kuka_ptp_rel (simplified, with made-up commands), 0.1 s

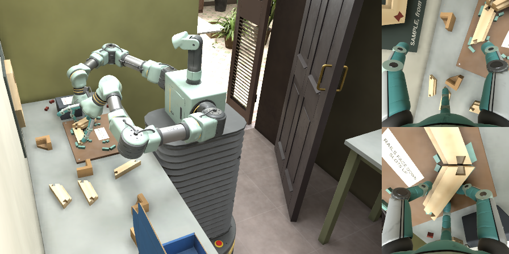R joints 105 59 -104 107 -109 99 -104, 461 -308 42, -1 12 -99, 49 -86 -11, 45, tips 0 -37 147, 22 16 145, -22 17 145. L joints 95 14 -71 109 -149 109 -82, 528 -62 189, 55 -32 -77, -69 -69 -21, 142, tips 0 82 147, 71 -41 147, -71 -41 147. Torso joints 265. Base. Camera 703 1248 1013, -40 -74 -55, -89 45 5

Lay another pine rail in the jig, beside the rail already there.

R: PTP_REL {A1 -0.42, A2 0.00, A3 -0.01, A4 0.07, A5 -0.14, A6 -0.42, A7 0.24}
R: GRIP(30.2)
